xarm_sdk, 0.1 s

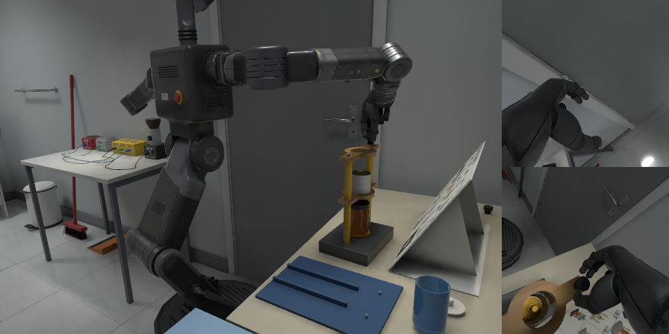R 200 -590 310, 0 0 -100, 69 72 0, 34, tips 15 22 124, 24 72 125, 6 72 125, -10 40 66, -22 39 60. L 323 426 345, 0 0 -100, -100 -10 0, 70, tips 15 -4 124, 24 -89 126, 6 -90 126, -10 -40 66, -22 -39 59. Base. Camera -683 -1126 503, 61 75 -27, 76 -64 -5
right.set_servo_cartesian([199.8, -589.7, 309.7, 180.0, 0.1, 136.4])
right.set_gripper_position(305)
right.move_thumb(14.8, 22.2, 124.2)
right.move_index(23.6, 71.5, 125.0)
right.move_middle(5.9, 71.6, 124.7)
right.move_ring(-10.0, 39.7, 65.9)
right.move_little(-21.6, 38.7, 59.7)
left.set_servo_cartesian([323.3, 425.7, 345.0, -179.8, -0.1, -84.3])
left.set_gripper_position(622)
left.move_thumb(14.9, -4.1, 124.4)
left.move_index(23.8, -88.9, 125.9)
left.move_middle(6.2, -89.7, 125.7)
left.move_ring(-10.2, -40.0, 66.0)
left.move_little(-21.5, -39.1, 59.4)
base.move(0.0, 0.0, 0.0)

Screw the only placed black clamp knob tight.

right.set_servo_cartesian([199.9, -589.7, 309.6, 180.0, 0.0, 136.4])
right.set_gripper_position(248)
right.move_thumb(14.8, 27.1, 124.2)
right.move_index(23.6, 67.5, 125.0)
right.move_middle(5.9, 67.6, 124.8)
right.move_ring(-10.0, 39.7, 65.4)
right.move_little(-21.0, 39.4, 59.0)
left.set_servo_cartesian([323.4, 425.6, 344.9, -179.8, -0.1, -84.3])
left.set_gripper_position(624)
left.move_thumb(14.9, -4.2, 124.4)
left.move_index(23.8, -89.1, 125.9)
left.move_middle(6.1, -89.9, 125.7)
left.move_ring(-10.2, -40.0, 65.4)
left.move_little(-21.3, -39.1, 59.5)
base.move(0.1, 0.0, 0.0)
